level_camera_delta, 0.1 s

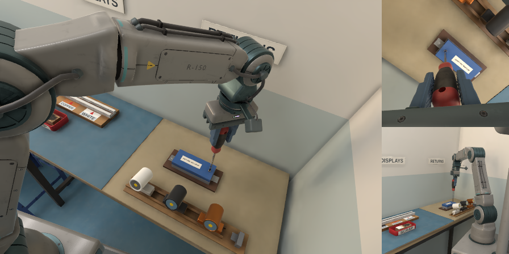R 128 408 345, 1 100 1, -94 1 -33, 33. Camera 1433, 9 73 68, 99 -12 0

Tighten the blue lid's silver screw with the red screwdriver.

R500503500500533500491
